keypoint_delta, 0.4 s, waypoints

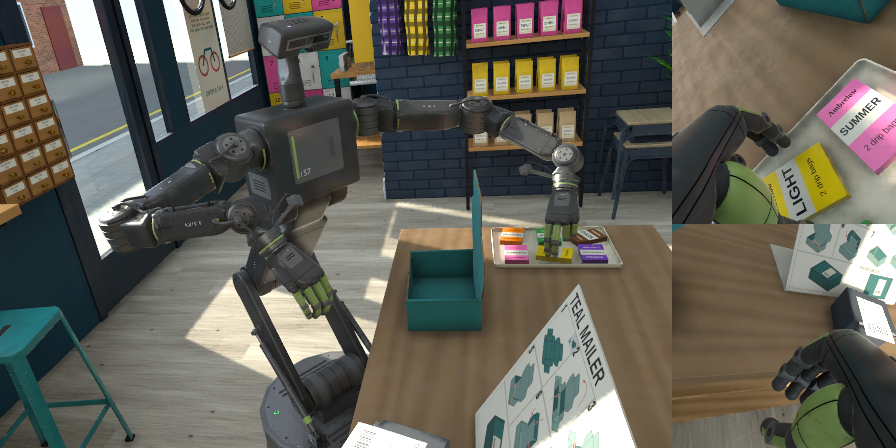R -105 566 925, 14 98 15, 70 1 -72, 26, tips 15 27 125, 21 67 126, 4 67 126, -12 67 121, -27 70 109. L 481 664 1245, 0 100 1, 45 -1 89, 70, tips 15 -4 125, 23 -89 126, 6 -89 125, -10 -40 66, -21 -39 60. Base. Camera 1523, -5 40 92, 99 12 0

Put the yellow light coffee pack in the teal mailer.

R500499501496501503502501496t500500500i500500500m500500500r500502500l500500500 L500523500500499500501500500t500500500i500500500m500499500r500500501l500500500 B500500500
